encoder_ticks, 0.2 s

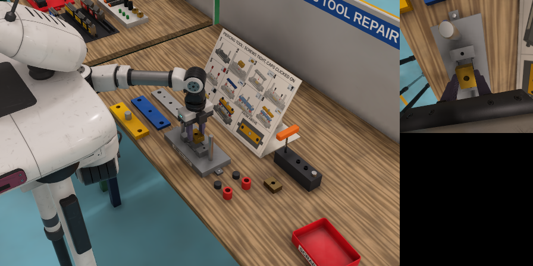R joints -78 91 87 120 88 92 48, 640 128 79, 0 0 -100, 100 0 0, 36. Torso joints 660. Base. Camera -26 -871 1140, 42 62 -66, 82 -57 -1
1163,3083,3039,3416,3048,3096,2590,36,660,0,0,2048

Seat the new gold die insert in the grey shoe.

1165,3076,3051,3414,3061,3088,2591,0,660,0,0,2048
